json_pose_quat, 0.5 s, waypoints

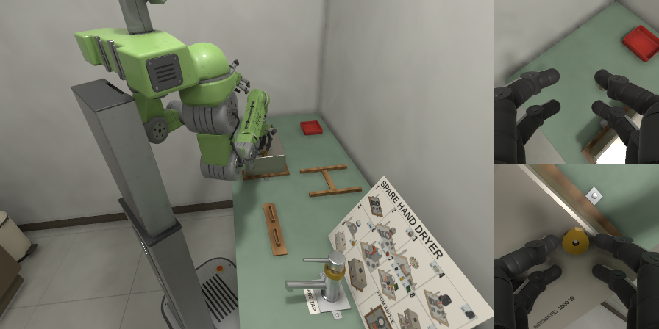R 462 64 132, -1 0 -100, -99 -16 1, 34, tips 18 -25 146, 18 25 146, -18 24 146, -18 -25 147. L 624 371 318, 69 14 -71, 20 -98 0, 34, tips 19 25 146, 18 -25 146, -18 -25 146, -18 25 147. Base. Camera -230 -743 807, 49 65 -58, 76 -64 -8
{"right": {"position": [0.462, 0.064, 0.132], "rotation": [0.003, 0.763, -0.646, -0.002], "gripper": 0.034, "thumb": [0.018, -0.025, 0.146], "index": [0.018, 0.025, 0.146], "middle": [-0.018, 0.024, 0.146], "ring": [-0.018, -0.025, 0.147]}, "left": {"position": [0.624, 0.371, 0.318], "rotation": [0.038, -0.920, -0.096, -0.379], "gripper": 0.034, "thumb": [0.019, 0.025, 0.146], "index": [0.018, -0.025, 0.146], "middle": [-0.018, -0.025, 0.146], "ring": [-0.018, 0.025, 0.147]}, "base": [0.000, 0.000, 0.000]}

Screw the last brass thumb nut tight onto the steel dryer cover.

{"right": {"position": [0.452, 0.059, 0.129], "rotation": [0.003, 0.927, -0.374, -0.003], "thumb": [0.018, -0.025, 0.147]}, "left": {"rotation": [0.039, -0.920, -0.095, -0.379], "ring": [-0.018, 0.026, 0.147]}}
